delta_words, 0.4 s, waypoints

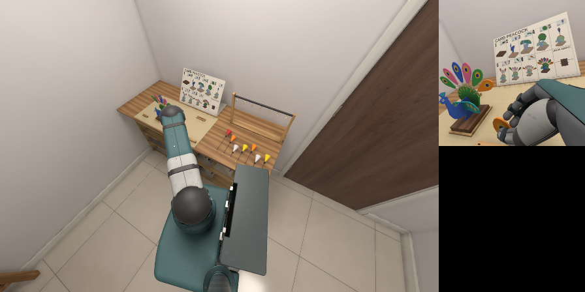R -338 833 784, -74 50 45, 50 -2 86, 13, tips 15 32 124, 21 61 125, 4 59 126. Base. Head -78 54. Camera 1718, 0 81 58, 100 0 0

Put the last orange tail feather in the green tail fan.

R left 12 down 11 away 8 ccw 1 close 13t500506500i500492500m500492499 B500500500
